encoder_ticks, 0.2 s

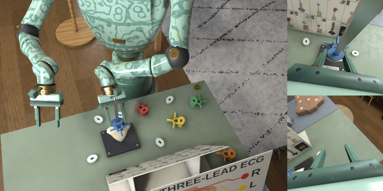R joints 43 28 -45 96 47 -84 -119, 595 -170 216, 64 9 -77, 15 -99 0, 61. L joints 67 10 -104 90 61 -115 -22, 487 67 135, 61 32 -72, 46 -89 -1, 50. Torso joints 396. Base. Camera 1144 300 1218, -59 -11 -80, -19 98 0
2536,2368,1533,3135,2588,1089,689,61,2806,2164,866,3067,2738,740,1792,50,396,0,0,2048

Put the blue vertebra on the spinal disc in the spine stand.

2536,2368,1533,3135,2588,1089,689,61,2803,2163,864,3063,2733,745,1791,40,396,0,0,2048
